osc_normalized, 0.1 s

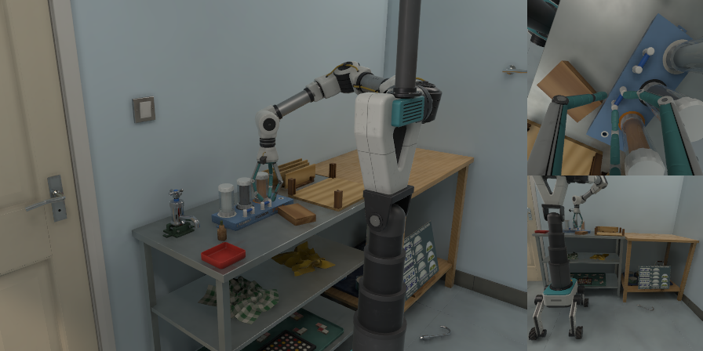R 540 -60 891, 0 0 -100, 100 3 0, 36, tips 0 -24 199, 21 12 200, -22 12 200. Base. Camera -608 1134 1506, 67 -68 -30, -72 -70 -1

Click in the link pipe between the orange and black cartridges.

[-0.008, 0.000, -0.022, 0.000, 0.000, 0.000, 0.59, 0.000, 0.000, 0.000, 0.000, 0.000, 0.000, 0.000, 0.000, 0.000, 0.000, 0.000, 0.000]
